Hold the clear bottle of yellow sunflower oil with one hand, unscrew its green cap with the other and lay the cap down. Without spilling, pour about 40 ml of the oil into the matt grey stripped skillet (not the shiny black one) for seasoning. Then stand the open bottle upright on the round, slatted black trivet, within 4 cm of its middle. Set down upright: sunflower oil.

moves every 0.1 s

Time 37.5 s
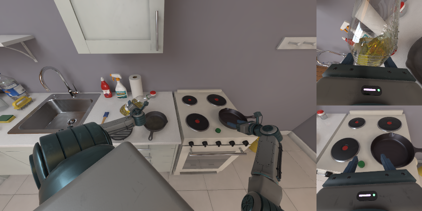C542 R631652372481557580597500523069e586626255 L456640405464532588563578497075e395620316 E544542

L500463503503486479500
L497469498504486480500
L492481490505485480500
L487494483506485481500
L483504477506485481500
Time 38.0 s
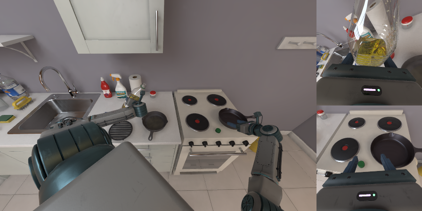C542 R630652371481557580597500523069e586626255 L455631405459539582580559512075e393611326 E544542

L481510473507484481500
L480513471507484481500
R500498498 L480514471507484481500
L480515471507484481500
L480515471507484481500
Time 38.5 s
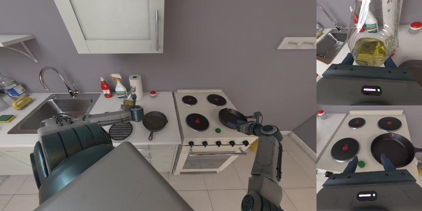C542 R630652371481557580597500523069e586626255 L448636396453544577587535533075e388604325 E544542

L480515470506484481500
L480515470506484481500
L479515471506484482500
L478515473506485484500
L475515477505486488500
